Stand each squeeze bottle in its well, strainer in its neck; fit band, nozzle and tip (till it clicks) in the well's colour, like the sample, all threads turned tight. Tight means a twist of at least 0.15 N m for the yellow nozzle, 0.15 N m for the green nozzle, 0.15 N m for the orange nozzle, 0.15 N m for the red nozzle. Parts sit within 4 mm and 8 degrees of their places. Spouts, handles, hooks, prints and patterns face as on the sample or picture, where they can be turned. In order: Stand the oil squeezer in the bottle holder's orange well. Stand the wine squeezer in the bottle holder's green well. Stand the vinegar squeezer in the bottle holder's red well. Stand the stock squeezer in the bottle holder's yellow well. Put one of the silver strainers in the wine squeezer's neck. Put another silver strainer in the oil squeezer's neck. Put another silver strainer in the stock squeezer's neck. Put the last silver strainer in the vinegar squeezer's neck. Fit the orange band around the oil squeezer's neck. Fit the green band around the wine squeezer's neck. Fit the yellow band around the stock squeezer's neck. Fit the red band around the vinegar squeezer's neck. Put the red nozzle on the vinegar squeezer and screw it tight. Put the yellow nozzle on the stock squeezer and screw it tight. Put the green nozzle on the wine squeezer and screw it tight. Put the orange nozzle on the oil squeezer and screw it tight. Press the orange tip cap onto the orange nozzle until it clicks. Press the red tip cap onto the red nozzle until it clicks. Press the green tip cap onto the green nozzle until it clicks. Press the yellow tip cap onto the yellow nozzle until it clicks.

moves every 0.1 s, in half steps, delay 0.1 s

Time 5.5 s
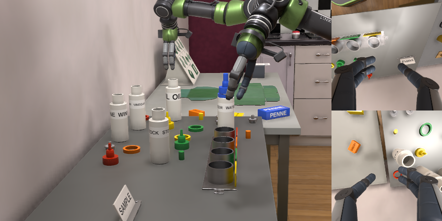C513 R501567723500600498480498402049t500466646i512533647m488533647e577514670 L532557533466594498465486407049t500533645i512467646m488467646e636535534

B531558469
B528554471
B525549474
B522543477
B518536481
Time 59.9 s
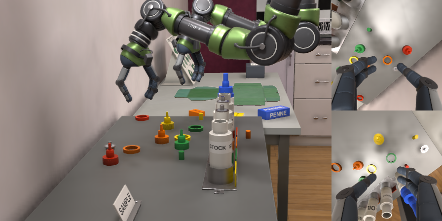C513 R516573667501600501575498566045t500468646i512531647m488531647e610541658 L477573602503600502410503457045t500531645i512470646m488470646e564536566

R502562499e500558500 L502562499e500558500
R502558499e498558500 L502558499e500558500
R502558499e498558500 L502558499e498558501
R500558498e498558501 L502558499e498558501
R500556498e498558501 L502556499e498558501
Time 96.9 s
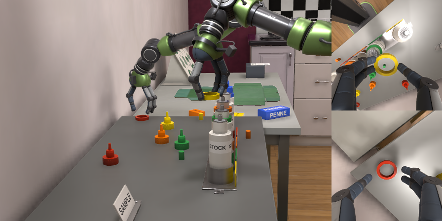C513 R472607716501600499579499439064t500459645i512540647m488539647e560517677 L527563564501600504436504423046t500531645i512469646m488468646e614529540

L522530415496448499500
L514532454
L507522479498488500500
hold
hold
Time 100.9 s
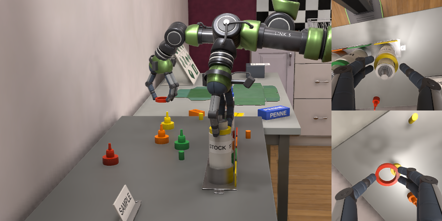C513 R496589687501600500586499449046t500469645i512532647m488531646e595531662 L530581550501600503461503408061t500539645i512462647m488461647e619527542

R586442396498482500500 L432496539500526500500
R586442396499480498500 L401506557500538500500t500497500i500503500m500503500
R586442396499478498500 L374516573500548500500t500496500
R586444396499476498500 L362522580500554502500
R586444396499474498500 L355526583500556502500t500496500i500503500m500503500
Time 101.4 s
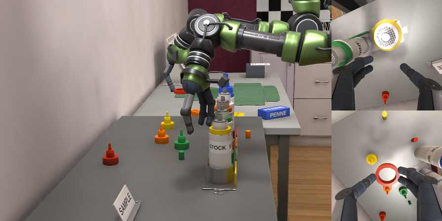C513 R512578667501600500592499461046t500469645i512532647m488531646e613532659 L511582560502600502440503420057t500537645i512463647m488463647e602531546

R586444396499472498500 L355528585500556502500t500500501i500501500m500501500
R588442397499468498500 L355530585501556502500
R588444397499466498500 L355530585501554502500t500501500
R586448396498462500500 L355530585501550502500
R584456396498462500500 L355530585501548502500
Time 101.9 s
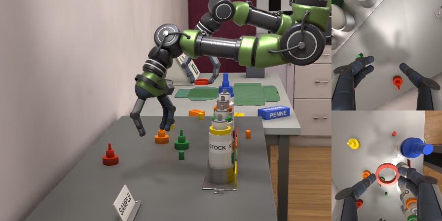C513 R529567647502600500598498481046t500469645i512532647m488531646e627530664 L482588576503600501415503447056t500537645i512464647m488464647e576531555

R580472405498462500500 L357532583500542502500
R571488415499466498500 L364534579501536502500
R550508441499474498500 L391534563501528502500
R530524462499482498500 L423532544501518502500
R515524481498490500500 L457524524
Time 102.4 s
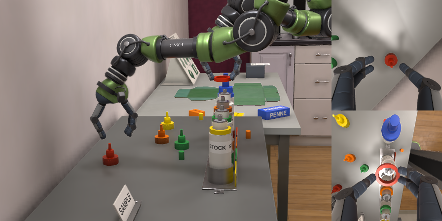C513 R541565633503600500600497502046t500469645i512532647m488531646e632528673 L457595590503600500405503468056t500537645i512464647m488464647e552522565

L481514512
hold
hold
hold
hold
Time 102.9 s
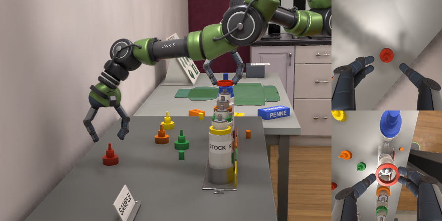C513 R542567632503600500600497504046t500469645i512532647m488531646e632527673 L455597592502600501405502470056t500537645i512464647m488464647e548520566

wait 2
R502500499
R502500499
hold
R500500500 L502498499
R500500500
hold
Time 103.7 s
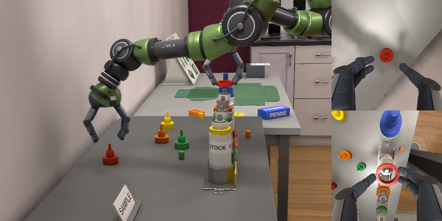C513 R542567632503600500600497504046t500469645i512532647m488531646e632527673 L454597592502600501405502469056t500537645i512464647m488464647e549520566

hold
hold
R502508499 L502524499500502502500
R502518499 L502550499
R502528500 L504572499
R502532500 L502576499t500497500i500503500m500503500
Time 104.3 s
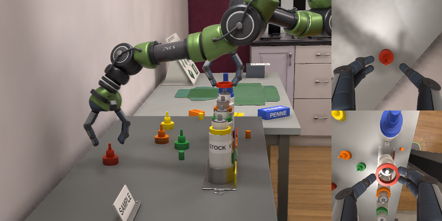C513 R542569632503600500600497504046t500469645i512532647m488531646e633527673 L455603591501600500405502470056t500537645i512464647m488464647e547519567

R502528500 L502566499t500496500
R502522499 L502552500t500497500i500503500m500503500
R502518499 L502532500t500495500i500505500m500505500
R502518499 L504518499t500495500i500505500m500505500
R502514499 Lt500495500i500506500m500505500
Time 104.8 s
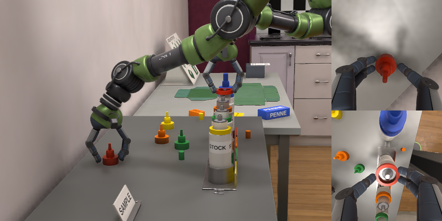C513 R542574632503600500600497504046t500469645i512532647m488531646e633527674 L455613592501600500405501470045t500531645i512470647m488469647e542516569

Lt500495500i500506500m500505500
Lt500500501i500506500m500505500
Lt500498499i500502499m500502499
Lt500492498i500505498m500504499
Lt500486496i500508497m500507498
Lt500486496i500510497m500509498
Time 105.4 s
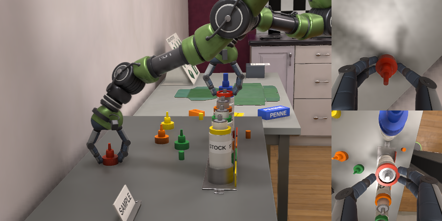C513 R542575632503600500600497504046t500469645i512532647m488531646e633527674 L455614591501600500405501470039t500528645i512473646m488472646e542516569

Li500511498m500510498
R502500499 L502496500
R502510500 L505486505
R502522500 L509474513i500511497
R502530500 L521458530500496500500
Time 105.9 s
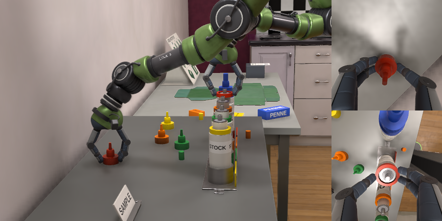C513 R542576632503600500600497504046t500469645i512532647m488531646e634527674 L455612592501600500405501470038t500527645i512473647m488472647e543516569

R502532499t500509498i500491498m500492498 L533446550500492500500
R502524499t500503500i500497500m500497500 L546436570500488500500
R502516499t500499500i500501500m500501500 L552432579500486500500
Rt500498500i500502500m500502500 L553436582500488500500
Rt500497500i500503500m500503500 L551448577500490498500
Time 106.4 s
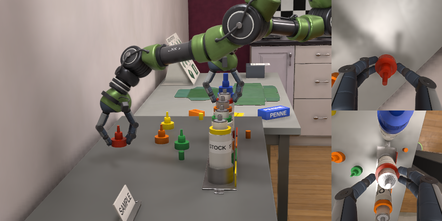C513 R542581632503600500600497504049t500467645i512533647m488532647e634527674 L463601604501600500407501464038t500527645i512473647m488472647e552520571

R502498499t500496500i500504500m500504500 L540466562
R500494498t500493500i500506500m500507500 L528486544
R500480500
R502464500 L508500510500500500500
R501440502
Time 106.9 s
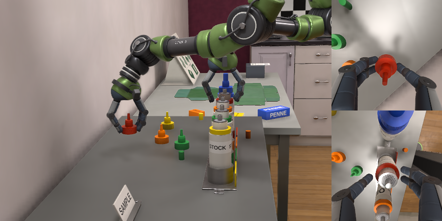C513 R542579632503600500600497504062t500460645i512539647m488539647e634527674 L468597613502600500408502461038t500527645i512473647m488472647e554521574

R503424505502502500500t500496500i500504500m500504500
R503432505
R503452505
R501474502500502500500m500501500
hold
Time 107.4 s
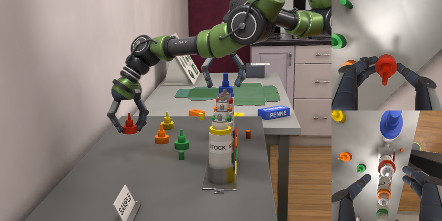C513 R542568633502600500600498503070t500456645i512543647m488543647e633527673 L468597613501600500408502461038t500527645i512473647m488472647e554521574

hold
hold
hold
B498503500
B491510500
B480522500
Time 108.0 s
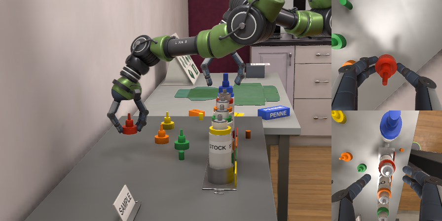C513 R542568632503600500600497503070t500456645i512543647m488543647e634527671 L468598613502600500408502461038t500527645i512473647m488472647e555521573

B471533500
R512496486502500500500 B464541500
R510496486 B460545500
B459546500
B462543500
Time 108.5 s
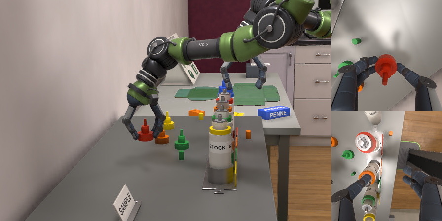C513 R559567608503600500600497503070t500456645i512543647m488543647e649527649 L485597588501600501408501461038t500527645i512473647m488472647e570521549

B467537500
L496502507 B475528500
B486516500
hold
hold
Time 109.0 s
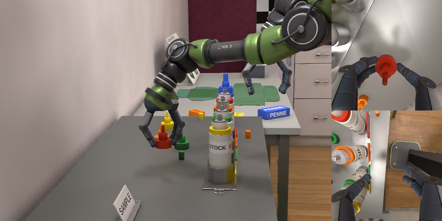C513 R568567593503600501600497502070t500456645i512543647m488543647e658527634 L494597574501600501408501461038t500527645i512473647m488472647e579521536

hold
hold
hold
hold
hold
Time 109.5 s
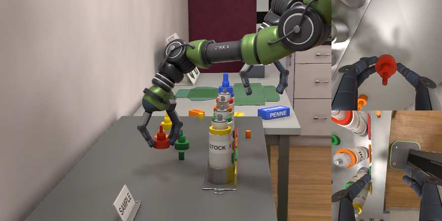C513 R567568595503600500600497502070t500456645i512543647m488543647e658527635 L493597575501600500408501461038t500527645i512473647m488472647e579521536

hold
hold
hold
hold
hold
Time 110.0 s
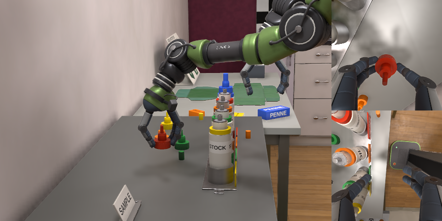C513 R567568595503600500600497502070t500456645i512543647m488543647e658527635 L493597575502600500408502461038t500527645i512473647m488472647e579521536

hold
R498500516499516506500 L512482509
R493506537496536516500 L525466525
R486518563490564531500 L548446554500498500500
R487530577485586544500 L571432578500494500500
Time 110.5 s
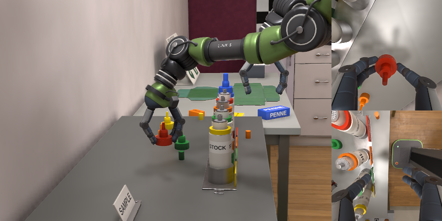C513 R565569599497600498599503487070t500456645i512543647m488543647e662526636 L495593578501600501408501461038t500527645i512473647m488472647e581521536

R488538579478598552500 L590424599500490500500
R489540576475600558500 L600420610500484498500
R487540569470598561500 L603420615502480499500
R486542564468596562500 L601420614502476499500
R481542559463592563500 L601422614502474499500
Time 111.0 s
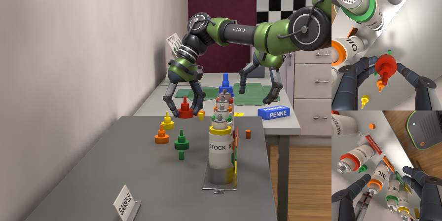C513 R562576614459591495564525428070t500456645i512543647m488543647e673520641 L513579599501600501412502452038t500527645i512473647m488472647e587521544

R479544559461590564500 L603422615500474498500
R473544557457584565500 L604424617501476496500
R467548558455580565500 L605428615501480496500
R455554557455570563500 L600444608
R444560552459560558500 L589464597
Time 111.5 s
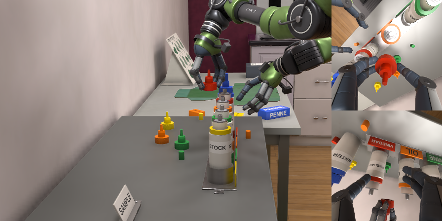C513 R555586626425566505505514401070t500456645i512543647m488543647e671521639 L533565623502600502421503439038t500527645i512473647m488472647e589515558

R438556540471542540500 L565494570t500488497m500511497
R442546526484524523500 L541516543500502498500
R457528514 L520522519
L511514507
hold
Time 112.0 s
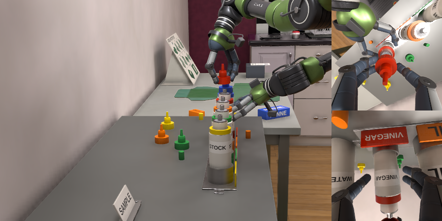C513 R544594632416553512486500401070t500456645i512543647m488543647e663526631 L541566633503600502421504439038t500528645i512473647m488473646e591512564

hold
hold
hold
hold
R500500498
